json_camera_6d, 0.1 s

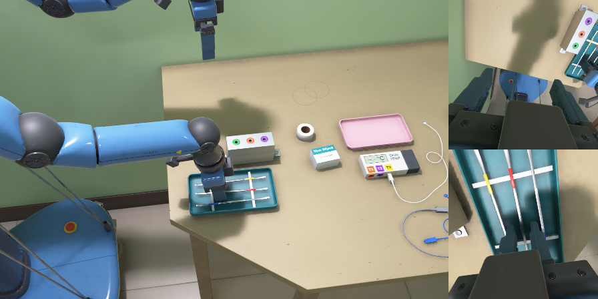R -11 100 1103, 15 58 80, 7 80 -60, 24. L -47 -260 1060, 2 60 80, 21 78 -59, 94. Camera 967, -2 -60 -80
{"right": {"position": [-0.011, 0.100, 1.103], "rotation": [0.986, -0.150, -0.078, 0.075, 0.800, -0.595], "gripper": 0.024}, "left": {"position": [-0.047, -0.260, 1.060], "rotation": [0.977, -0.179, 0.113, 0.211, 0.782, -0.586], "gripper": 0.094}}

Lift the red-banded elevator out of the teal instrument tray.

{"right": {"position": [-0.012, 0.103, 1.106], "rotation": [0.985, -0.151, -0.079, 0.075, 0.800, -0.595], "gripper": 0.024}, "left": {"position": [-0.047, -0.260, 1.060], "rotation": [0.977, -0.179, 0.113, 0.211, 0.782, -0.586], "gripper": 0.094}}
